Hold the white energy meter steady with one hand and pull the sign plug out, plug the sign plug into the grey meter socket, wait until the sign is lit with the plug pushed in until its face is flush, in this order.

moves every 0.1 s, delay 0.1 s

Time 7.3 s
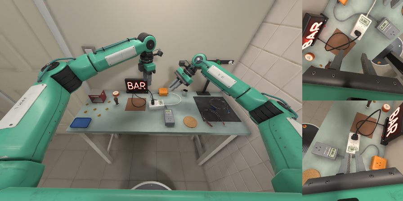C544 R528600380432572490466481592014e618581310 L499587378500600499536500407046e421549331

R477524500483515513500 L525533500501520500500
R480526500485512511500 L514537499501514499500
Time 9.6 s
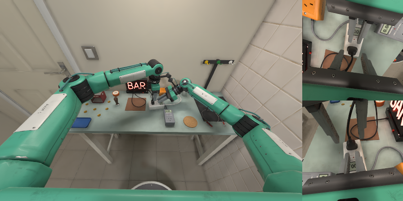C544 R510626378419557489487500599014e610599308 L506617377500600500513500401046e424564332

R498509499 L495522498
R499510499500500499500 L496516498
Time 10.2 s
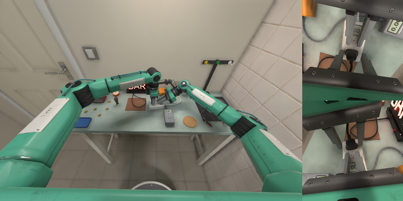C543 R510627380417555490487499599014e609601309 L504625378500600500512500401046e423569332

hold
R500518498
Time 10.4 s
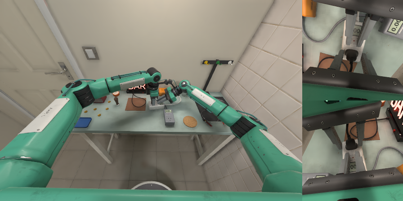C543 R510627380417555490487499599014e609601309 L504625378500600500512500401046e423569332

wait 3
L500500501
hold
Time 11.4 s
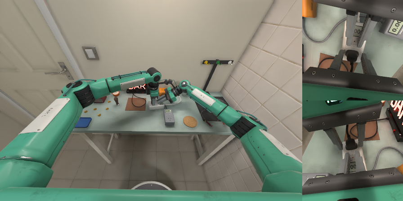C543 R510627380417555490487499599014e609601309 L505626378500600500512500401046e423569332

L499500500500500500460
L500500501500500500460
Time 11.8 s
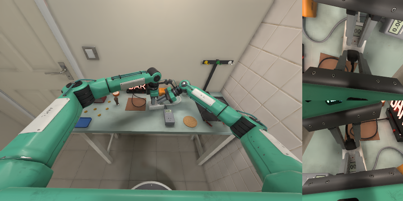C543 R510627380417555490487499599014e609601309 L504626378500600500512500401028e423569332

L500500500500500499490
L500499500500500500500
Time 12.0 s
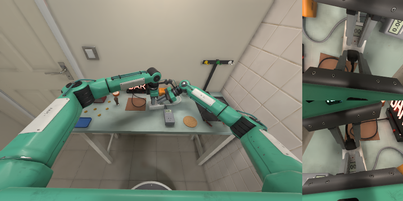C544 R510627380417555490487499599014e609601309 L504626378501600500512500401028e423569332

L500498500
L500496500
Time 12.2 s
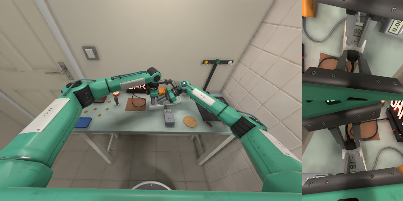C544 R510627380417555490487499599014e609601309 L504626378500600500512500401028e423569332

L500494501
L500492501
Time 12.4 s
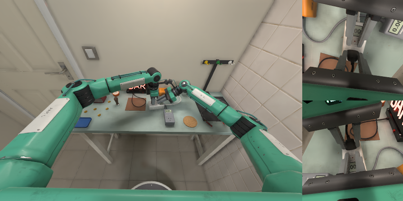C544 R510627380417555490487499599014e609601309 L504625378500600500512500401028e423569332

L500490500
L500487500
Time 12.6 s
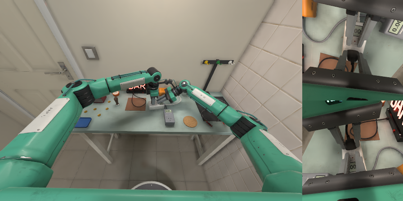C544 R510627380417555490487499599014e609601308 L504625378500600500512500401028e423569332

L500485500
L500485501
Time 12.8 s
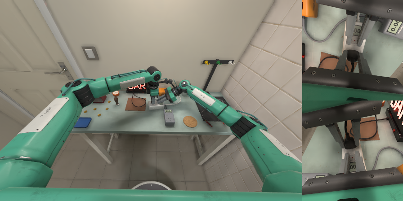C544 R510627380417555490487499599014e609601309 L504622378500600500512500401028e423567332

L500490501
L499493500
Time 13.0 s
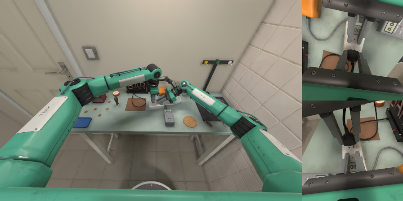C543 R510627380417555490487499599014e609601309 L505619378501600500512500401028e423566333

L499493500
L499496500
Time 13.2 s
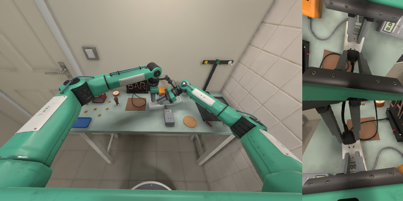C543 R510627380417555490487499599014e609601309 L504617378500600500512500401028e423565333

hold
L499500500
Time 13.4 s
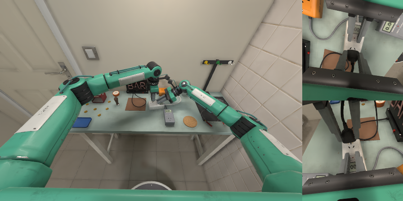C543 R510627380417555490487499599014e609601309 L504617378500600500512500401028e423565333

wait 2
R501510498 L503497496500496500500
R504502499 L507494491500491500500
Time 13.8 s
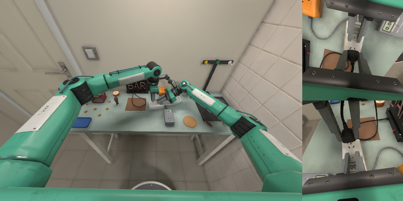C544 R510627380417555490487499599014e609601309 L504617378500600500513500401028e423565333

R515491501 L511492486500486500500
R527481503501500497500 L513491482500480499500
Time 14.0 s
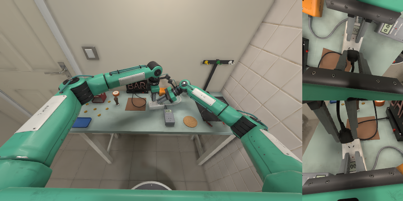C544 R511627379418556489487500599014e611599308 L506616375500600500521500402028e424564332

R535478503502500493500e517476500 L514492479500476499500e506498501
R538485503502500487500 L515494477499474500500e509499501
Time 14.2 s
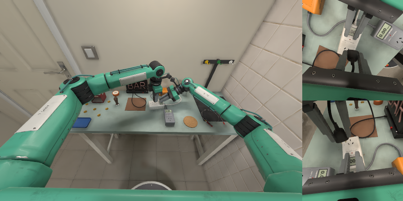C544 R518622380419558490487500599014e615595307 L509614371501600500537500407028e424564331

R535491504502500483500 L516496477499473500500e510500501
R530495503502500482500 L516498477499473500500
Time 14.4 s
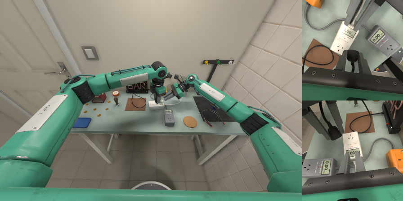C544 R526620381426567491487499599014e618589308 L512613366500600500555500416028e426564332

R529495503502500481500 L515498478500473500500
R529494503502500481500 L515498478500473500500
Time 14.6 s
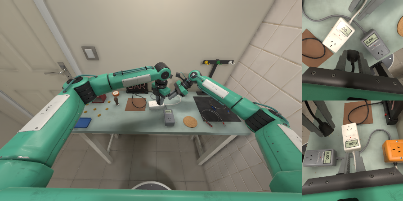C544 R533619382436576492487500599014e620584308 L516613362500600500570500429028e428564332

R529494503503500481500 L516498477500473499500
R529494503503500481500 L516499477500473499500
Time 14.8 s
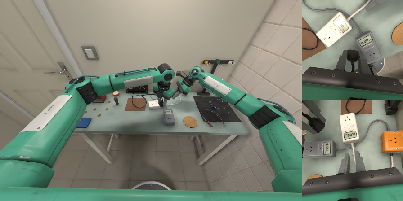C544 R539618383447585493487500599014e621579309 L520612357500600500583500445028e430565332

R529494503502500482500 L515501478500474500500
R529494503502500481500 L515503477500474500500e512504500
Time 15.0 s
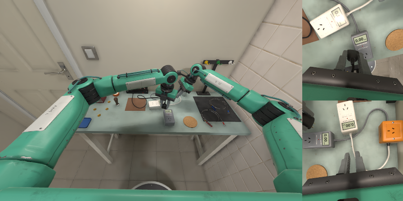C544 R546617384459591495487499599014e621575309 L523612352500600500593500462028e433566332

R530494503502499481500 L514505479500475500500e512504500
R529492503502499482500 L512506482500478499500e512505500
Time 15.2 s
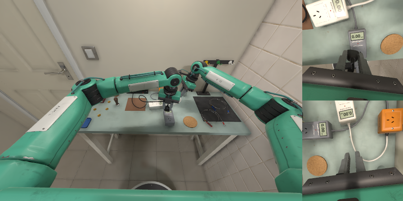C544 R552616385472596497487500599014e621571310 L526614348500600500598500481028e435567332

R527492503502500483500 L510508485499485499500
R523493502502500485500 L507507489500492500500
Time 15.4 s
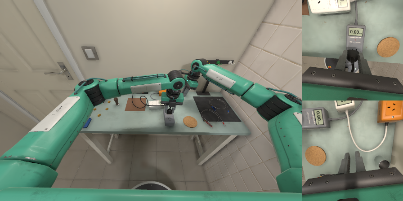C544 R559615386485599498486500599014e622567310 L529615344500600500600500495028e437568332

R516495501502500489500 L503505493500496500500
R510496500501500492500
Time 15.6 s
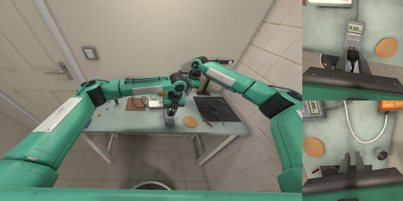C544 R564614386495600499486500599014e622565311 L531617342500600500600500500028e438569332

R505498500
hold
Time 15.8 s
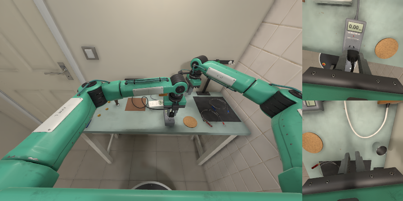C544 R566613386500600500486500599014e621565311 L531617342501600500600499501028e438569332

hold
hold
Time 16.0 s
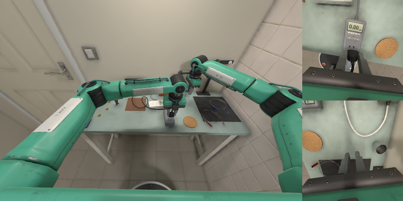C544 R566613387500600500486500599014e621565311 L531617342501600500600499501028e438569332

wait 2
L499499498
L499498497
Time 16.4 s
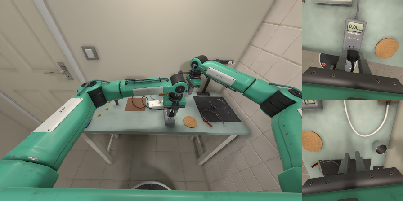C544 R566613387500600500486500599014e621565311 L531617342501600500600499501028e438569332

hold
hold
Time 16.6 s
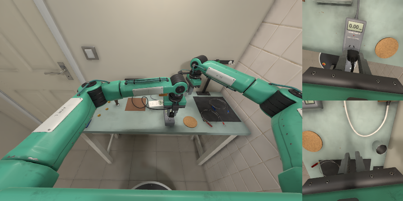C544 R566613387500600500486500599014e621565311 L531617342501600500600499501028e438569332

hold
L498501500
L498503501
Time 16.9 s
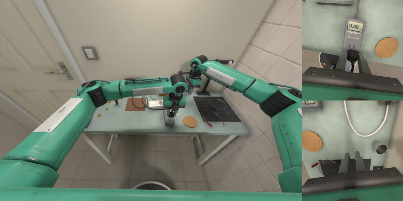C544 R566613387500600500486500599014e621565311 L530617342501600500600499501028e438569332

L498504502501501501500
L498504502
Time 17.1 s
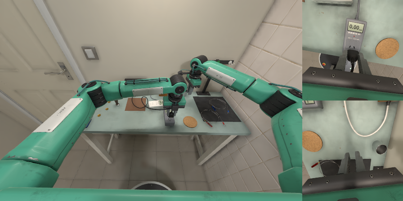C544 R566613387500600500486500599014e621565311 L530618343500600500600500500028e438570332

L498503501
L497504501
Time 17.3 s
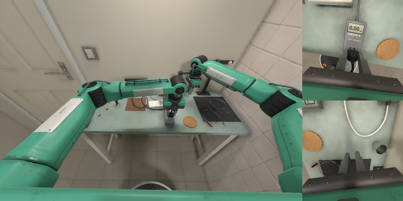C544 R566613387500600500486500599014e621565311 L530619343499600500600501500028e438570332

L498504501
L499504500
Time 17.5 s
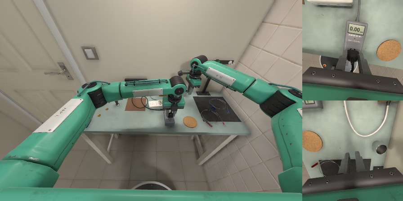C544 R566613387500600500486500599014e621565311 L530620343500600500600500500028e437571332

L499505499
L499505499
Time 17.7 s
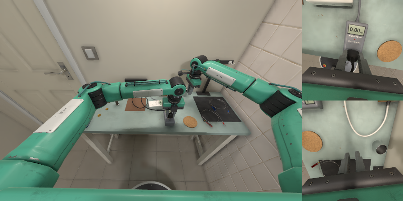C544 R566613387500600500486500599014e621565311 L530621344500600500600500500028e437571332

L499505499
L499505499
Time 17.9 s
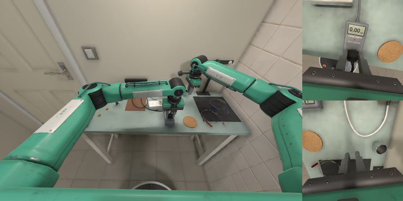C544 R566613387500600500486500599014e621565311 L530623344500600500600500500028e437572332

L499505499
L499507499
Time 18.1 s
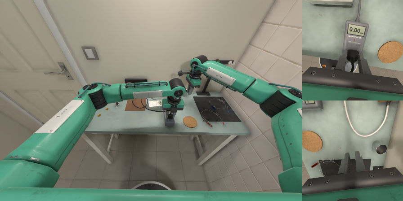C544 R566613387500600500486500599014e621565311 L530623344500600501600500500028e437572332

L498508499
L498508499
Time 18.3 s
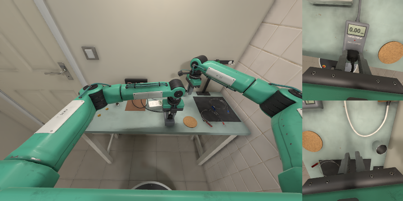C544 R566613387500600500486500599014e621565311 L530624344500600501600500500028e437573332

L498508499
L498510499
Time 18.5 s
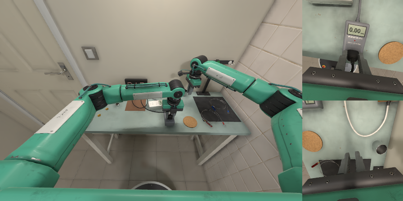C544 R566613387500600500486500599014e621565311 L530625344500600501600500500028e437574332

L498512499
L498514499
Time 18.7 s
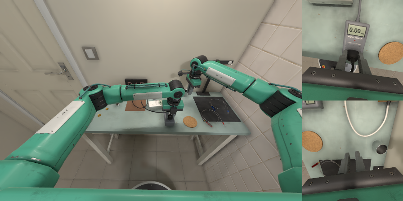C544 R566613387500600500486500599014e621565312 L530625344500600501600500500028e437574332

L498514499
L498515499
